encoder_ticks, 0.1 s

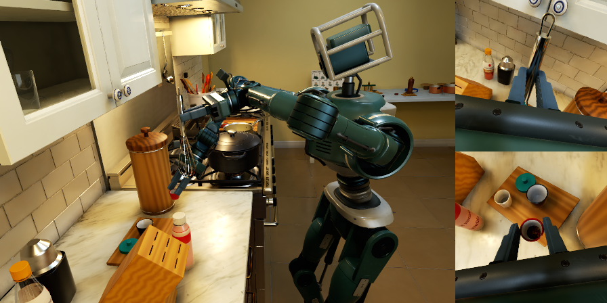R joints 110 19 -124 88 -111 29 58, 622 -17 1062, 61 36 -70, 52 -86 1, 36. L joints 121 26 -97 110 -141 90 -87, 562 85 1342, 97 15 -18, 16 -99 2, 16. Torso joints 464. Base. Camera 549 923 1565, -11 -92 -38, -99 15 -6
3299,2267,632,3053,786,2383,2711,36,3421,2344,946,3298,440,3072,1063,16,464,0,0,2048

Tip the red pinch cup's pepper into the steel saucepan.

3346,2321,643,3089,985,2344,2444,31,3420,2344,946,3299,439,3073,1064,9,464,0,0,2048
